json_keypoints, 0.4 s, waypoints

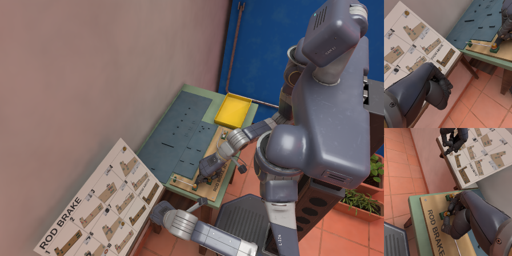R 290 108 25, 1 0 -100, 72 69 1, 8, tips 17 30 107, 18 63 108, 6 44 74, -10 40 66, -21 39 60. L 362 338 66, -1 0 -100, -90 43 1, 0, tips 21 -44 80, 18 -47 124, 6 -44 74, -10 -40 66, -22 -39 60. Base. Camera 138 635 1005, 26 -59 -76, -92 -39 0
{"right": {"points": [289.0, 108.0, 144.9, 279.4, 98.6, 24.8, 300.0, 118.2, 25.0], "thumb": [17.5, 30.1, 106.6], "index": [17.6, 63.4, 108.0], "middle": [6.3, 43.5, 74.4], "ring": [-10.2, 40.5, 65.7], "little": [-21.2, 39.5, 59.7]}, "left": {"points": [362.4, 338.4, 185.6, 352.7, 342.8, 65.7, 370.8, 334.2, 65.6], "thumb": [21.0, -44.3, 80.2], "index": [17.7, -47.0, 124.3], "middle": [5.8, -43.6, 74.3], "ring": [-9.9, -40.2, 66.2], "little": [-22.2, -38.5, 59.7]}, "base": [0.0, 0.0, 0.000]}

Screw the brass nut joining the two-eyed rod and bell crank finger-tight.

{"right": {"points": [289.3, 107.7, 144.8, 282.8, 100.7, 24.8, 297.0, 115.3, 24.9], "thumb": [17.5, 34.6, 106.6], "index": [18.6, 56.7, 108.1], "middle": [6.2, 43.5, 74.5], "ring": [-10.2, 40.4, 65.6], "little": [-20.9, 39.5, 59.9]}, "left": {"points": [362.3, 338.1, 185.8, 352.5, 342.6, 65.9, 370.6, 333.9, 65.8], "thumb": [20.9, -44.1, 80.4], "index": [17.6, -47.6, 124.8], "middle": [5.8, -43.5, 74.2], "little": [-21.9, -38.5, 59.9]}, "base": [-0.2, -0.2, 0.000]}
